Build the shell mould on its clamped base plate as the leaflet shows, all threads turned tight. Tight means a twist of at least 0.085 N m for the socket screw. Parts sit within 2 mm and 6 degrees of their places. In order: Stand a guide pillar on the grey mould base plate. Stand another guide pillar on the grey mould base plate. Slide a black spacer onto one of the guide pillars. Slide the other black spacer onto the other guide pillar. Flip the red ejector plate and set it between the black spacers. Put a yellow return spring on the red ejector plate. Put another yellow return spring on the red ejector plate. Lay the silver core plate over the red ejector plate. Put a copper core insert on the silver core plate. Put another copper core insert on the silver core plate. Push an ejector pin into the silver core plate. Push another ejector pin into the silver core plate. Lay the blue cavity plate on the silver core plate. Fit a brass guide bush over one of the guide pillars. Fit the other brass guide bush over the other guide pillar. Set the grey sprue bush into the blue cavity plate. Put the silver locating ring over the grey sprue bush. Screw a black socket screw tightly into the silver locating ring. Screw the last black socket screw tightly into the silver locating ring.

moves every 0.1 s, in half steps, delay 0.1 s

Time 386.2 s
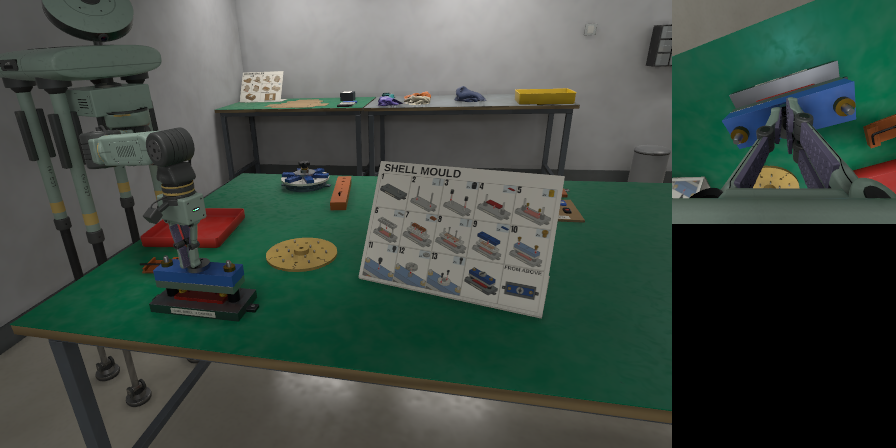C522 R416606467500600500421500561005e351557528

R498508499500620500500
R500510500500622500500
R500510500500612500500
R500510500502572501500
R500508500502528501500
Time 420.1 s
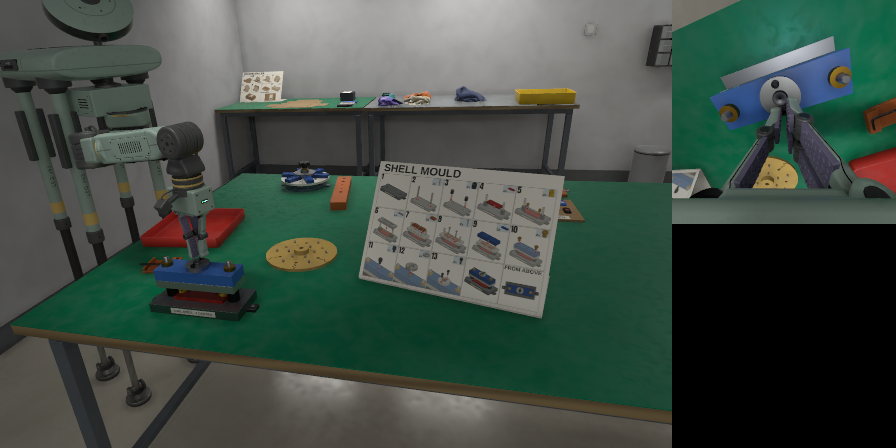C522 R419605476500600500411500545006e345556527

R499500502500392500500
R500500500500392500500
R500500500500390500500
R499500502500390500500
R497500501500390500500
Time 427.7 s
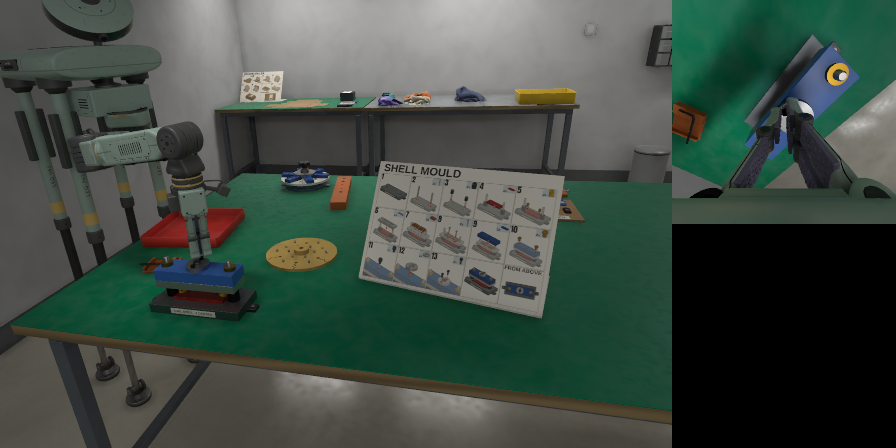C522 R418605477500600500552500415006e344558526

R498500499500390500500
R498500499500392500500
R499500497500390500500
R501500498500388500500
R500500500500390500500
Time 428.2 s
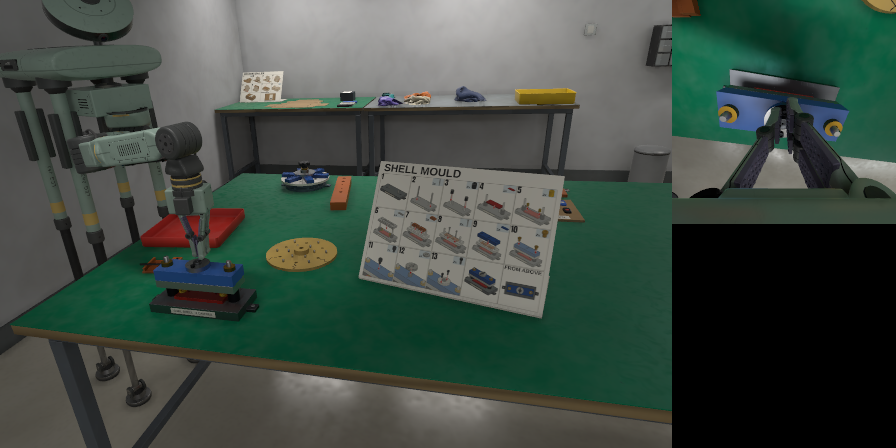C522 R418605476500600500600500501006e344559526

R500502500500398500500
R500508500500436500500
R500514500
R500512500499496502500
hold
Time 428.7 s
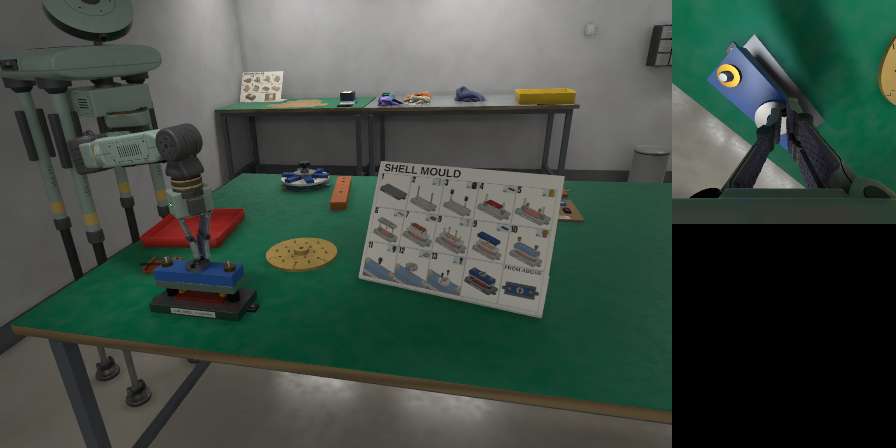C522 R418606476501600500582500557005e344559526

hold
R500510500500548500500
R500510500501594498500
R500510500501608498500
R502510501502612501500
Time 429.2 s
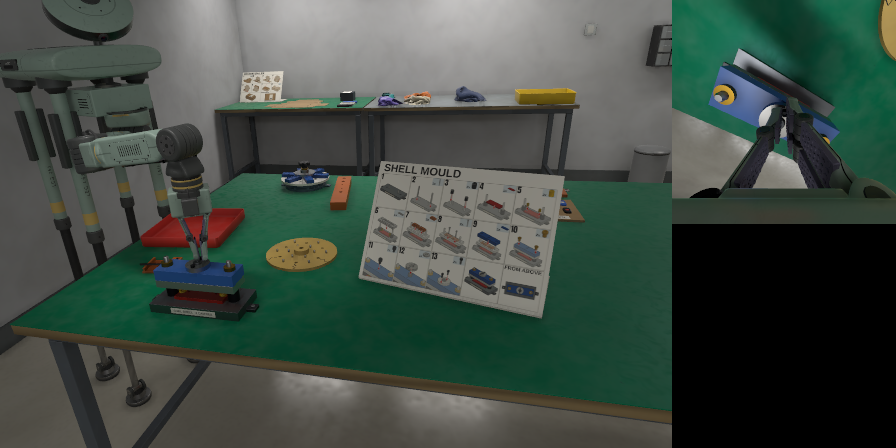C522 R418606476500600499598500518005e344559526

R502510501502612501500
R502510501500614500500
R502510501500612500500
R502510501500610500500e501510498
R502510501500612500500
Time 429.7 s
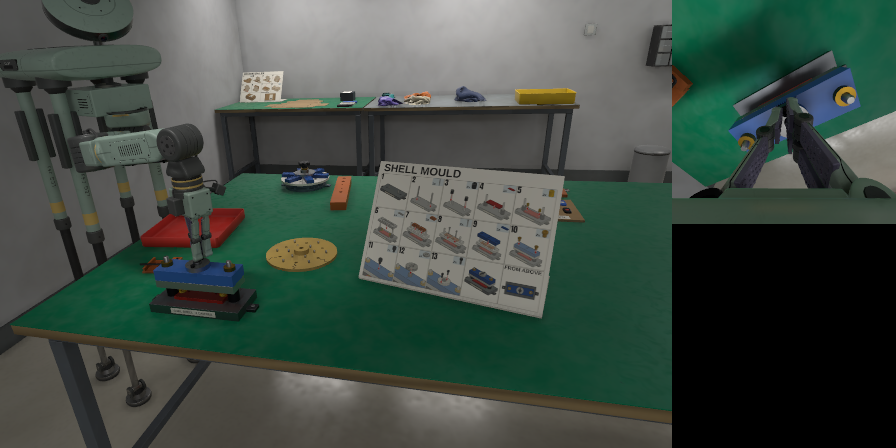C522 R418606477500600500566500425005e344558526

R502510501501612498500
R502510501501614498500
R502510501500614500500
R503510499500614500500
R503510499500614500500
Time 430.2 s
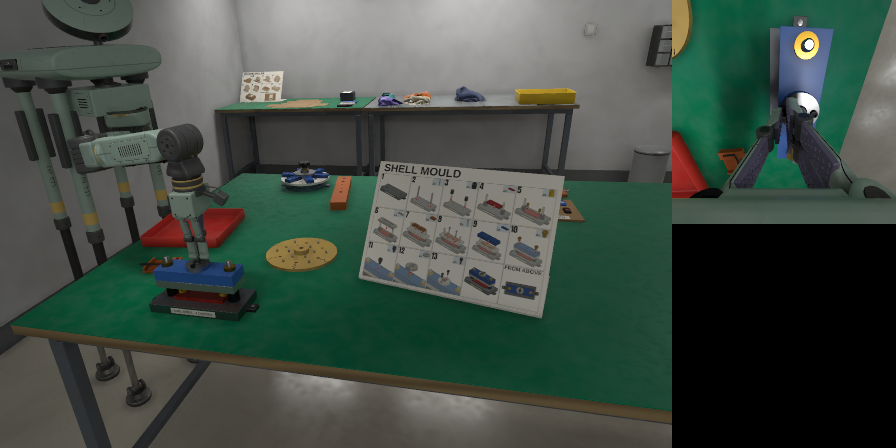C522 R418606477500600500469500405005e344559526

R503510499502612501500
R503510499502612501500
R501510498500612500500
R501510498500610500500
R500510500500610500500
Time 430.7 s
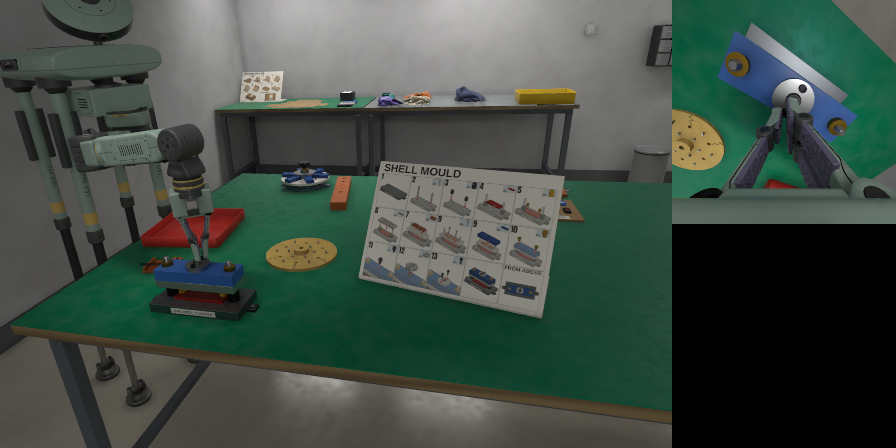C522 R419606476500600500403500478005e344558526

R500510500500612500500
R500510500502614501500e503510499
R500510500502610501500
R500510500500612500500
R500510500500612500500
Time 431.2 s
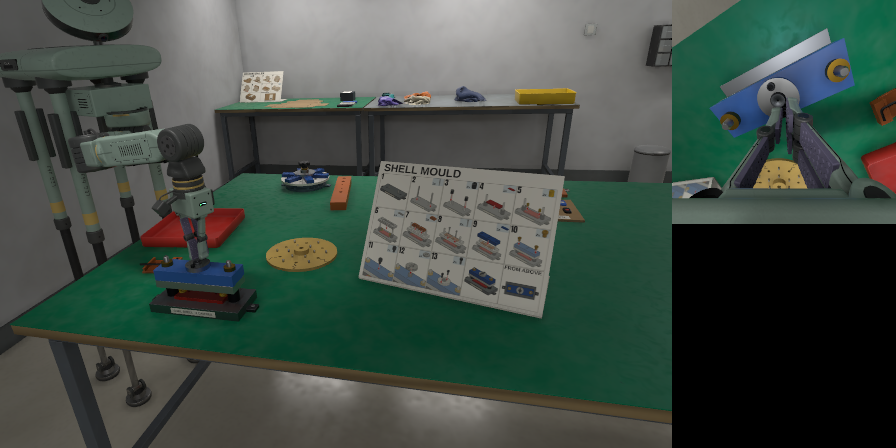C522 R418606476500600500430500571004e344558526

R500510500503614499500
R500510500503606499500
R498510499502566501500
hold
R500510500500506500500
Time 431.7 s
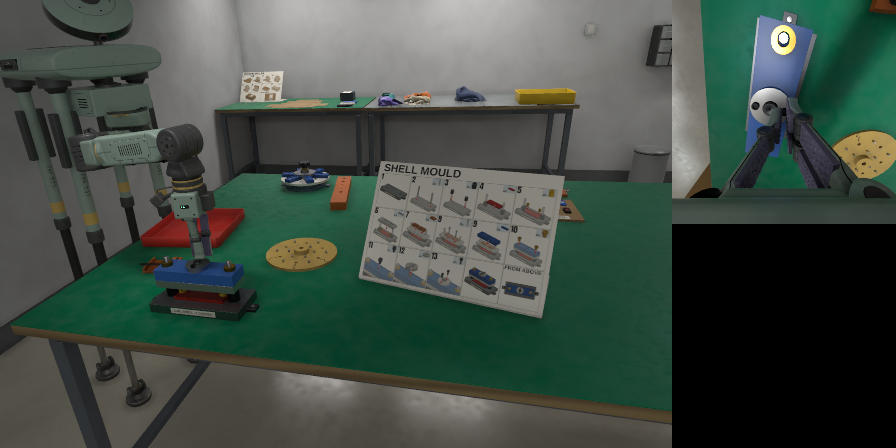C522 R418606476500600500503500600005e344558526

hold
hold
R500502500
R500496500502498501509
R500494500500484500500
